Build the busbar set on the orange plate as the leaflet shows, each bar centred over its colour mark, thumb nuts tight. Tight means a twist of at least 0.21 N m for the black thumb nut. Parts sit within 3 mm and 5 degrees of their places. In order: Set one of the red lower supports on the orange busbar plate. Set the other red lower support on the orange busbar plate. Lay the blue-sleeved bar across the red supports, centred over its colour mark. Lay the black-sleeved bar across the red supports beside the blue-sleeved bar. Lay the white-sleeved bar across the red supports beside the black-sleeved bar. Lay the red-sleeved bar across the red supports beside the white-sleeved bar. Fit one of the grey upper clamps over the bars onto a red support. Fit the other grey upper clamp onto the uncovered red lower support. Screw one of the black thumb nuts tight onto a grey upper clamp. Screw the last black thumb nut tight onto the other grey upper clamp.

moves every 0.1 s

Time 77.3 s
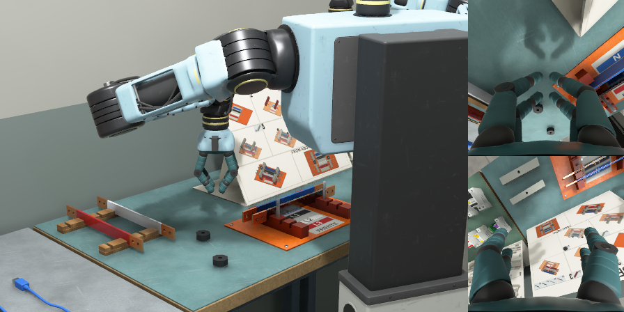C517 R568593719500600500406500467112t519434631i519566631m481566631r481434631e635553685 L490644659501600497600499501009t519512631i519487631m481488631r481513631e446585597

L428498490501467501500
L428498491501468501500
L428498491501468501500
L430498491501468501500
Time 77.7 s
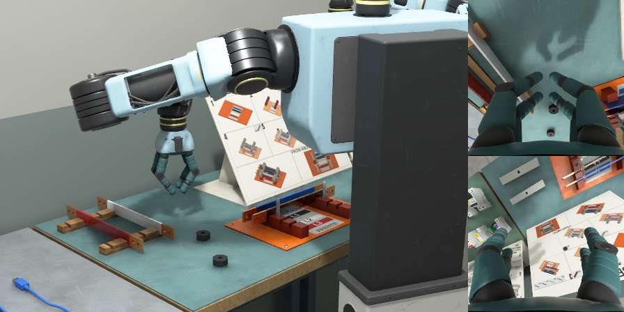C517 R568593719500600500406500467112t519434631i519566631m481566631r481434631e635553685 L466644656501600499593499536009t519512631i519487631m481488631r481513631e442579585

L432498491501469501500
L440500492501472502500
L452502493501478502500
L468506495500485501500
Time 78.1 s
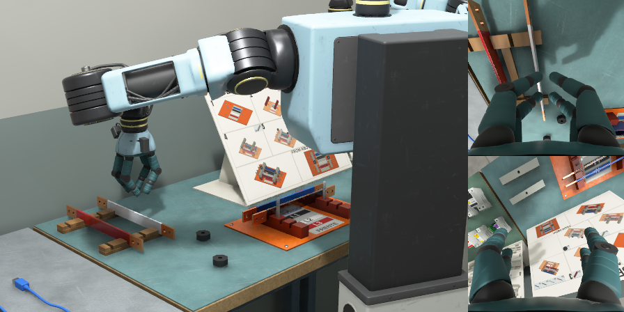C517 R568593719500600500406500467112t519434631i519566631m481566631r481434631e635553685 L446644654501600500577500564009t519512631i519487631m481488631r481513631e440575579

L483510497500492501500
L493511499
hold
hold
